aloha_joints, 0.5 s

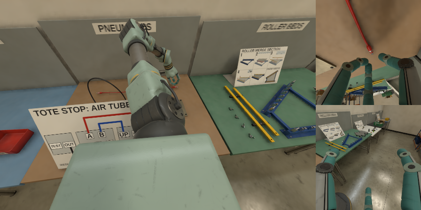R joints 100 113 -55 137 -78 62 -77, 322 -361 446, 83 43 -35, 28 -87 -41, 142, tips 0 -82 147, 71 41 147, -71 41 147. L joints 45 110 -90 79 -47 41 27, 227 745 62, 40 2 -92, -12 99 -3, 19, tips 0 36 147, 7 -4 147, -8 -4 147. Torso joints 398. Base. Head 85 49. Camera 32 78 579, 5 65 -76, 100 -9 0
[0.780, 1.915, -1.579, 1.372, -0.827, 0.719, 0.476, 0.13, 0.000, 0.036, 0.147, 0.007, -0.004, 0.147, -0.008, -0.004, 0.147, 1.753, 1.981, -0.954, 2.385, -1.367, 1.080, -1.339, 1.00, 0.000, -0.082, 0.147, 0.071, 0.041, 0.147, -0.071, 0.041, 0.147, 0.398, 0.000, 0.000, 0.000, 1.483, 0.856]

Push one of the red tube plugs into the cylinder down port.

[0.788, 1.910, -1.588, 1.364, -0.823, 0.724, 0.459, 0.13, 0.000, 0.036, 0.146, 0.006, -0.004, 0.147, -0.007, -0.004, 0.147, 1.753, 1.982, -0.954, 2.385, -1.367, 1.079, -1.339, 1.00, 0.000, -0.082, 0.147, 0.071, 0.041, 0.147, -0.071, 0.041, 0.147, 0.398, 0.000, 0.000, 0.000, 1.483, 0.856]
